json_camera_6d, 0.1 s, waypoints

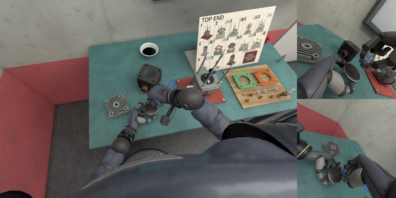R 29 19 639, -7 38 92, -77 -61 20, 6, tips 14 38 124, 24 58 125, 6 59 125, -10 43 56, -22 42 51. L 10 60 704, 85 -22 48, 44 80 -41, 56, tips 15 -11 124, 24 -81 125, 6 -82 125, -10 -43 56, -22 -42 51. Base. Head -16 63. Camera 687, 0 -45 -89
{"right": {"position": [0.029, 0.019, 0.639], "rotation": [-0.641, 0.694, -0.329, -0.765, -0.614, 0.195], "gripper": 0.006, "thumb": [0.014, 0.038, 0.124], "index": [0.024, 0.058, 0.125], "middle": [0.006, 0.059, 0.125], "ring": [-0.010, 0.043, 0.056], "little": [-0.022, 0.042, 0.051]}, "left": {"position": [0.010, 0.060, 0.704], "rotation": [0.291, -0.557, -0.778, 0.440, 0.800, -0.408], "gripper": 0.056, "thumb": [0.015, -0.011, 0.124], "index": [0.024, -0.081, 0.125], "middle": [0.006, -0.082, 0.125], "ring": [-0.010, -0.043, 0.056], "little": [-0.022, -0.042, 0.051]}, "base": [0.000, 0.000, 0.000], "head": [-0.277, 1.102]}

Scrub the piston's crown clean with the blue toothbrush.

{"right": {"position": [0.029, 0.036, 0.649], "rotation": [-0.641, 0.687, -0.342, -0.764, -0.616, 0.194], "gripper": 0.000, "thumb": [0.017, 0.057, 0.116], "index": [0.022, 0.049, 0.122], "middle": [0.006, 0.050, 0.121], "ring": [-0.011, 0.043, 0.055], "little": [-0.022, 0.042, 0.051]}, "left": {"position": [0.010, 0.060, 0.704], "rotation": [0.287, -0.561, -0.777, 0.433, 0.799, -0.417], "gripper": 0.041, "thumb": [0.017, -0.043, 0.117], "index": [0.023, -0.064, 0.122], "middle": [0.005, -0.064, 0.121], "ring": [-0.010, -0.043, 0.056], "little": [-0.022, -0.042, 0.051]}, "base": [0.001, 0.000, 0.000], "head": [-0.294, 1.102]}
